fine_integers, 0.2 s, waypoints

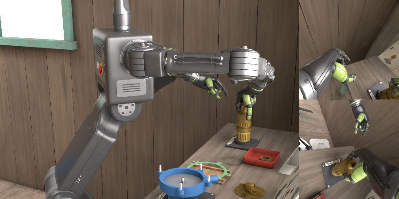R 479 -100 125, 1 1 -100, 5 100 1, 48, tips 15 15 124, 24 79 125, 6 78 125, -10 43 56, -22 41 51. L 482 106 151, 44 -57 -69, -80 -60 -2, 32, tips 15 -14 124, 15 -80 125, 6 -44 74, -10 -40 66, -22 -39 60. Base. Camera -317 -1534 641, 26 93 -27, 96 -28 -2
47922,-9972,12513,784,31298,134,4840,1492,1526,12426,2419,7886,12544,623,7846,12500,-1010,4282,5557,-2196,4149,5060,48168,10572,15100,23393,-11755,10062,3215,1515,-1446,12439,1503,-7968,12539,637,-4352,7415,-1001,-4042,6613,-2152,-3878,5972,0,0,0

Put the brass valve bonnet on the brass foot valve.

48032,-10084,12406,5134,30894,245,3351,1627,3902,11937,2238,6617,12365,613,6683,12235,-1063,4218,5613,-2145,4118,5088,48219,10565,15029,23407,-11754,10051,3256,1523,-1456,12441,1471,-8030,12531,638,-4354,7426,-1004,-4043,6556,-2129,-3875,5982,15,-4,-1
